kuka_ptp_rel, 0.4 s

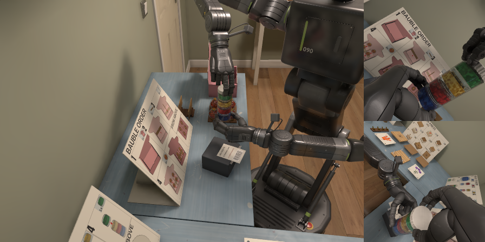R joints 136 62 -133 130 95 -41 15, 371 -178 309, 2 -1 -100, 66 75 1, 44, tips 16 17 124, 25 75 125, 6 75 125, -10 42 56, -22 42 51. L joints 28 15 -59 89 114 -19 8, 378 -175 189, -37 -93 0, -93 37 0, 46, tips 14 -14 124, 23 -74 126, 6 -74 125, -10 -38 58, -22 -42 51. Torso joints 394. Base. Camera 999 294 829, -50 -58 -64, -71 70 -7

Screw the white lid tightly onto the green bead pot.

R: PTP_REL {A1 -6.46, A2 -4.09, A3 10.08, A4 7.34, A5 -22.94, A6 -20.38, A7 51.95}
R: GRIP(28.9)
L: PTP_REL {A1 0.12, A2 0.12, A3 -0.10, A4 0.18, A5 -0.04, A6 0.12, A7 0.23}
L: GRIP(30.5)
SET_torso({t1 -0.9})
